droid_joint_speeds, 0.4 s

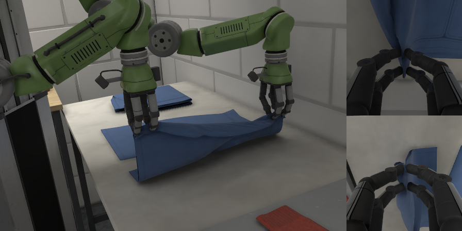R joints -29 -56 79 91 115 153 20, 304 -73 162, 0 0 -100, -57 82 0, 0, tips 18 -5 145, 18 10 145, -18 11 146, -18 -5 145. L joints 1 25 29 46 137 124 81, 616 212 91, 0 0 -100, -57 82 0, 1, tips 18 6 146, 18 -11 147, -18 -8 147, -18 10 147. Torso joints 766. Base. Camera 559 -801 452, -23 92 -33, 97 21 -9

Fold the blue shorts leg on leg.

[-0.06, -0.08, 0.10, -0.05, 0.05, -0.06, 0.11, 1.00, 0.000, 0.000, 0.000, 0.000, 0.000, 0.000, 0.000, 0.000, 0.000, 0.000, 0.000, 0.000, 0.01, -0.01, -0.03, 0.07, -0.03, 0.05, -0.04, 1.00, 0.000, 0.000, 0.000, 0.000, 0.000, 0.000, 0.000, 0.000, 0.000, 0.000, 0.000, 0.000, 0.001, 0.000, 0.000, 0.000]
